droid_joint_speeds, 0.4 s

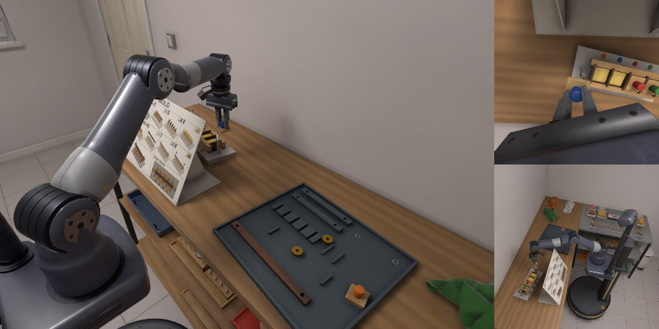R joints -23 64 29 0 86 4, 659 254 159, 0 0 -100, -32 95 0, 20. Torso joints 575. Base. Camera 71 -546 649, 55 61 -57, 74 -67 0

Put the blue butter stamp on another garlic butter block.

[0.01, -0.01, 0.01, 0.00, -0.01, -0.01, 0.90, 0.000, 0.000, 0.232, 0.001]
